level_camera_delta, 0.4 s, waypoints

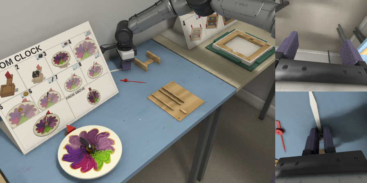R -48 785 1004, 0 100 0, -32 0 95, 14. L 332 535 280, 0 100 0, -68 0 74, 94. Base. Camera 798, 0 68 73, 100 -1 0

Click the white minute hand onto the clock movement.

R505458492500503500486 B500500500
